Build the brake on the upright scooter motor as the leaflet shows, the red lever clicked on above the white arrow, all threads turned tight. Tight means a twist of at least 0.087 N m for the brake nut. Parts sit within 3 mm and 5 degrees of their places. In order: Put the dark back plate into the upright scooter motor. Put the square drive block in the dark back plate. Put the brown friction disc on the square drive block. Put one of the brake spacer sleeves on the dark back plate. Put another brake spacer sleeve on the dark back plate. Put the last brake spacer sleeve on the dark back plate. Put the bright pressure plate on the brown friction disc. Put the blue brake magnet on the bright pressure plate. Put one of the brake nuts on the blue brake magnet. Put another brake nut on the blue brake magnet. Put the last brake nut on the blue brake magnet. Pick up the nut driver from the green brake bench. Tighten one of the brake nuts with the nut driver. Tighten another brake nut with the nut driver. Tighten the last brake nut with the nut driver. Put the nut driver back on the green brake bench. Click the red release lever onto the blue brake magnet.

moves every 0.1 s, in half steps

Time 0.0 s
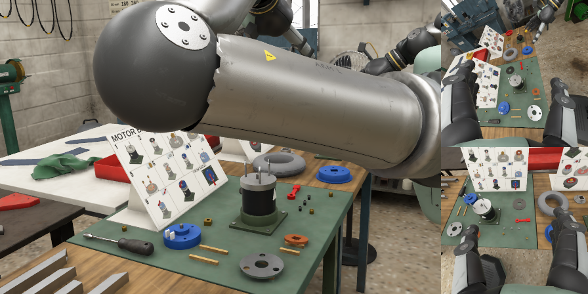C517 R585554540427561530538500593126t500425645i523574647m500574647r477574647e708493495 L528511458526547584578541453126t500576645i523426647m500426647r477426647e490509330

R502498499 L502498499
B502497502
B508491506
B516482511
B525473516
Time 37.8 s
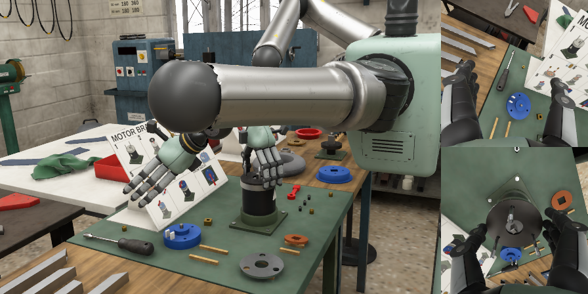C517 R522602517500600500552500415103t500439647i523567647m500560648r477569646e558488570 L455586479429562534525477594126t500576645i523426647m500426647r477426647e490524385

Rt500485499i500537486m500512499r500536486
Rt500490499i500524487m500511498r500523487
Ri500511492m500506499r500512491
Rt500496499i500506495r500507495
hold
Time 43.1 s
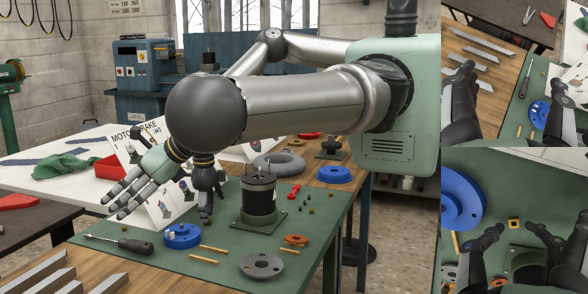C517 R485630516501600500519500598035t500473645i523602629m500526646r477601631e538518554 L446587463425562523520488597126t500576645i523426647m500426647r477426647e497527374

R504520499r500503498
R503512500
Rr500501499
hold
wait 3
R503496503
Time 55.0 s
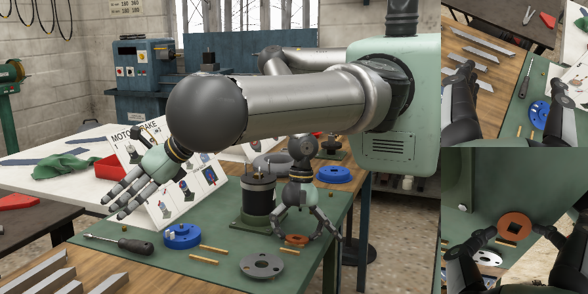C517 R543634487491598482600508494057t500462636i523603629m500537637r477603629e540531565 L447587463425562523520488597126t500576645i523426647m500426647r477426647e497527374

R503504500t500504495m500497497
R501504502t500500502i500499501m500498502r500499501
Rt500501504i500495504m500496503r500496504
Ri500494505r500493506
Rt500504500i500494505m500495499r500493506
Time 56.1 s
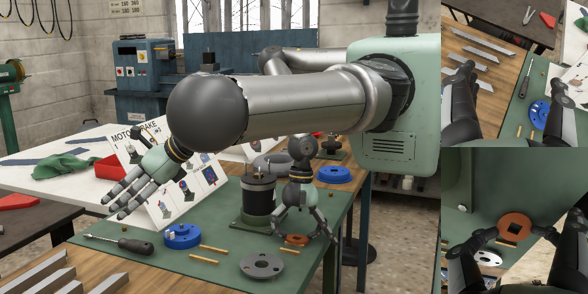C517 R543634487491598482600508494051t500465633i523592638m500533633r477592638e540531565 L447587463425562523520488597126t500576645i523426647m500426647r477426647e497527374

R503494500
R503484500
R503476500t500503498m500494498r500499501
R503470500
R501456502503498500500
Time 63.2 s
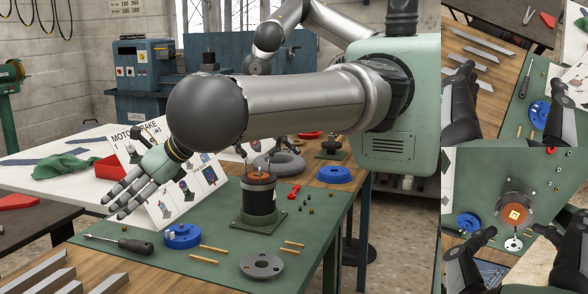C517 R522587518499600500600501504058t500461636i523600632m500537637r477602629e560491578 L447587463425562523520488597126t500576645i523426647m500426647r477426647e497527374

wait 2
Rt500498501m500502501
Rt500490507m500510506
Rt500476511m500523510
Rt500470508m500529508
Rt500475503m500524503
Rm500514499
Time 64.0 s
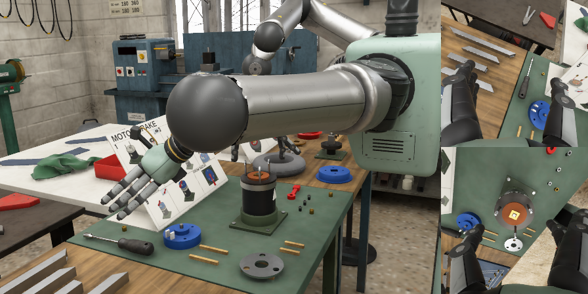C517 R522587517499600500600501504119t500432646i523600632m500568648r477603629e560491578 L447587463425562523520488597126t500576645i523426647m500426647r477426647e497527374

Rt500493499m500506499
hold
hold
R504486502502506499500t500503500i500503497m500496500
R508472504503512495500t500507500m500492500
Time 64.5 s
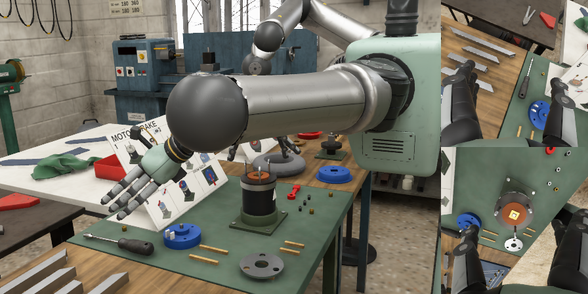C517 R522586518500600500600500502126t500426645i523599632m500573647r477603629e560491577 L447587463425562523520488597126t500576645i523426647m500426647r477426647e497527374

R518462509504516492500t500510500m500490500e518468490
R530460517504522492500t500510500m500490500e530458493
R542472525505524490500t500509500m500490500e529470504
R550488531504526489500t500507500m500489500e529478509
R553504534504526489500t500506499m500489500e528482511
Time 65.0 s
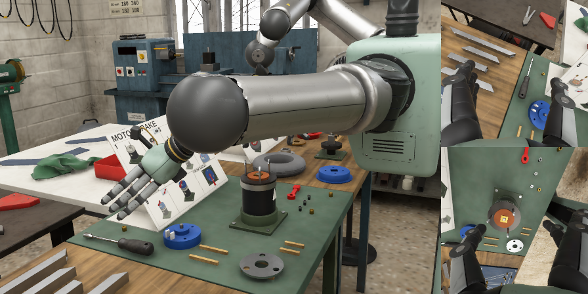C517 R529579522507600503599493484102t500439646i523599632m500558647r477603629e567483577 L447587463425562523520488597126t500576645i523426647m500426647r477426647e497527374

R551514533507524489500t500506499m500489500e517494514
R552518530507524489500t500507499m500489500e509508516
R552522530507526489500t500507500m500489500e506514519
R550526531507526489500t500508500m500488500
R549528529509524489500t500509500m500488500
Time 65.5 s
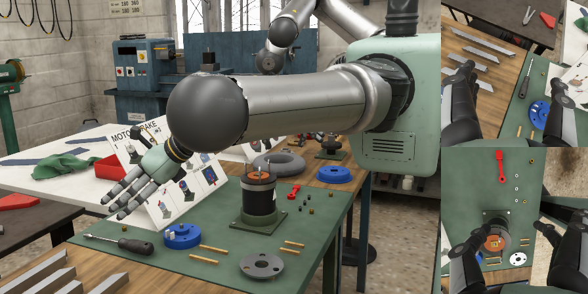C517 R544584531519598506590485459073t500449645i523599632m500540647r477603629e571484583 L447587463425562523520488597126t500576645i523426647m500426647r477426647e497527374

R547530528509524489500t500509500m500488500
R546532526509524489500t500509500m500488500
R545534528511524491500t500509500m500489500
R545534528511524491500t500509500m500495500
R545534528511524491500t500510500m500496500
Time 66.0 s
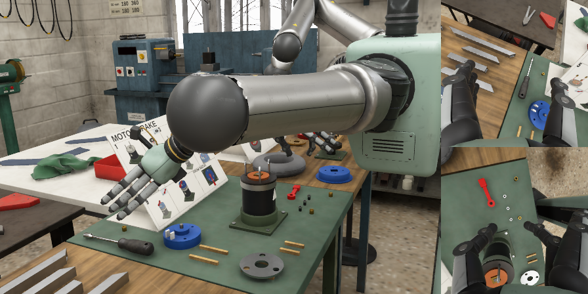C517 R554592538529595509578482440047t500460645i523599632m500524647r477603629e570490588 L447587463425562523520488597126t500576645i523426647m500426647r477426647e497527374

R546534526511522491500t500511500
R543536526512522492500t500512500m500498500
R542538525512522492500t500503499m500495499e492524509
R542538525513524491500t500510497i500502499m500483494r500497503
R542540525513524491500t500503500i500504497m500501500r500499500
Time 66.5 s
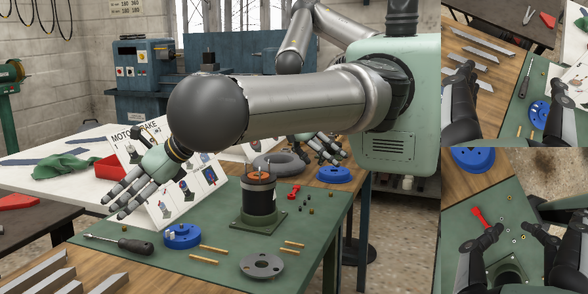C517 R566603545539591512561484423030t500472645i523599632m500519646r477603629e569497591 L447587463425562523520488597126t500576645i523426647m500426647r477426647e497527374

R541542523513522491500t500504500m500505501
R538542523515520493500t500502501r500502498
R538542523515522493500r500502498
R537544521515522493500i500502498
R532546520516520494500r500504496
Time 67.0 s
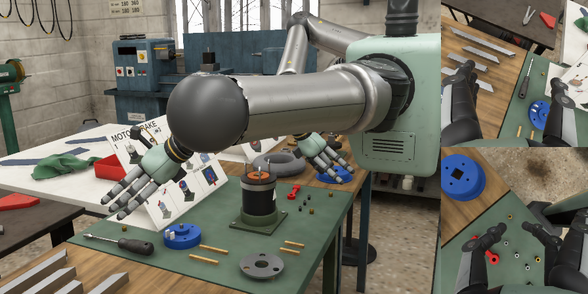C517 R577616552550586515540492409026t500477645i523601631m500520646r477599633e566508594 L447587463425562523520488597126t500576645i523426647m500426647r477426647e497527374

R527544516516518494500r500504496
R519536510512514495500
R512526505507510496500e486520493
R507514502
hold
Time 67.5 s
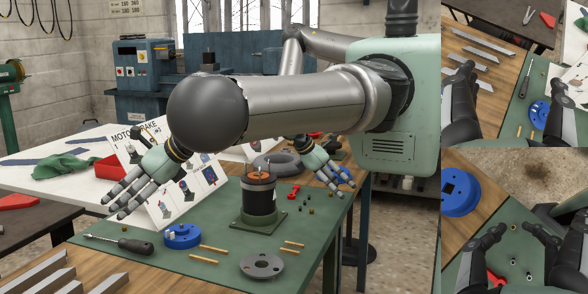C517 R581624555555582517529500404026t500477645i523601631m500521646r477599633e562516593 L447587463425562523520488597126t500576645i523426647m500426647r477426647e497527374

hold
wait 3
R500498500
hold
hold
hold
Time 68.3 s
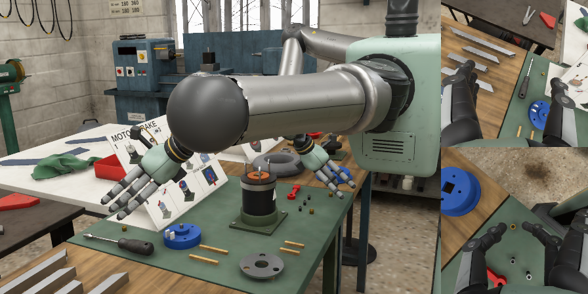C517 R581624555555582517529500404026t500477645i523601631m500521646r477599633e562516593 L447587463425562523520488597126t500576645i523426647m500426647r477426647e497527374

R503514503
R502526506
R502530506
R501530504
R504526502
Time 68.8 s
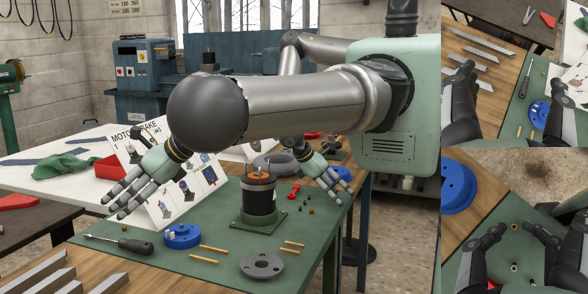C517 R581631556555582517529500404026t500477645i523601631m500521646r477599633e560521593 L447587463425562523520488597126t500576645i523426647m500426647r477426647e497527374

R503522500
R503512500
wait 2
Rt500501500i500502498m500499500
Rt500504500m500496500
hold
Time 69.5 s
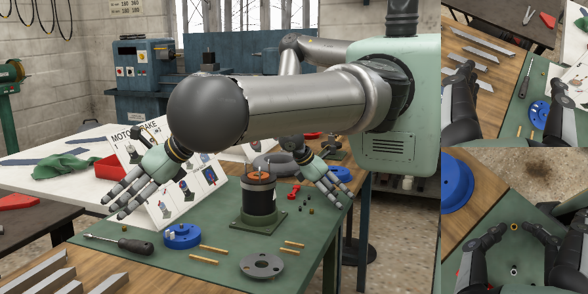C517 R581633556555582517529500404025t500478645i523601631m500520646r477599633e559523593 L447587463425562523520488597126t500576645i523426647m500426647r477426647e497527374

Rt500505500i500502498m500496500
Rt500505500m500496500
Rt500505500m500496500
Rt500505500m500496500
Rt500505500m500496500
Rt500505500m500496500
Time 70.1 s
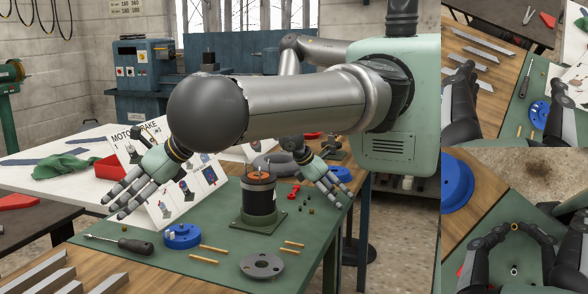C517 R581633556555582517529500404010t500485645i523600632m500513646r477599633e559523593 L447587463425562523520488597126t500576645i523426647m500426647r477426647e497527374

Rt500501500m500499500
Rt500504498i500501499m500494497r500503498
Rt500506497i500497502m500490496r500499501
R503498500i500494505m500491496r500495504
R503482500t500506498i500494505m500491497r500493506
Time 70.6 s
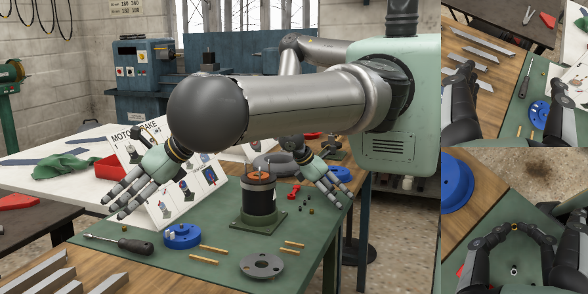C517 R581633556555582517529500404008t500486645i523596635m500512646r477599633e560523593 L447587463425562523520488597126t500576645i523426647m500426647r477426647e497527374

R500462500498498501500t500504499m500494498
R488450492491484508500t500503499i500499500m500496499r500498502
R473442484482466513500i500502499r500501499
R461438478478452514500i500502499r500503498e510432484
R452436475477444517500i500499500m500495498
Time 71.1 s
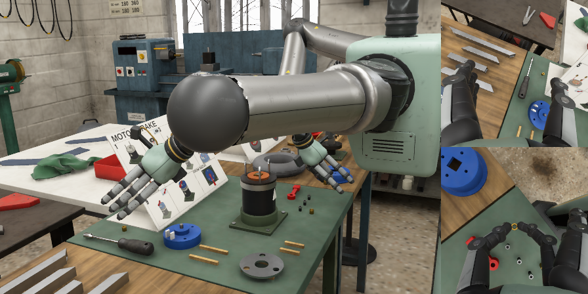C517 R574620553544588518551492414008t500486645i523594636m500512647r477593637e563509592 L447587463425562523520488597126t500576645i523426647m500426647r477426647e497527374

R448436473480442517500i500500499m500494498r500500499
R447436472482440516500t500504498m500493497r500499500
R446438470485440516500t500505498i500503498m500492497r500498502
R443438470487438516500i500503498m500491496r500493504e516440473
R443438470493438516500t500506498i500501499m500490496r500493504e514442470
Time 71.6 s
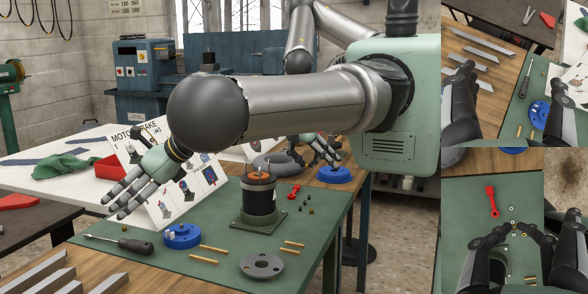C517 R559602545518596521590493457008t500486645i523591639m500512646r477592638e567492586 L447587463425562523520488597126t500576645i523426647m500426647r477426647e497527374

R443442470496440517500i500499501r500493504e514450470
R443444470499438514500i500498501r500493504e512454471
R440444470502436514500i500497502r500493504e512458468
R437444469504436515500e510460465
R439450468509440513500i500496502r500496502
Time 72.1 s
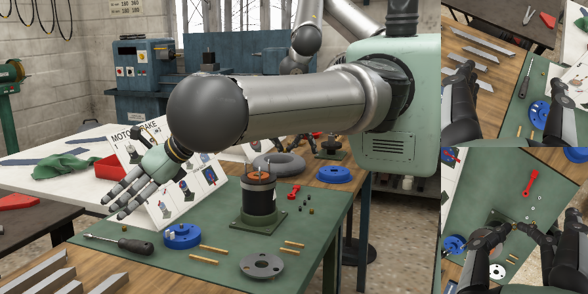C517 R541587536491597524599505516007t500486645i523589640m500511646r477581644e571479577 L447587463425562523520488597126t500576645i523426647m500426647r477426647e497527374

R437454467512440514500
R433456465516438515500
R431466465520438514500i500496502
R431480465523440515500
R439508468524444513500i500496502r500499500e467500446
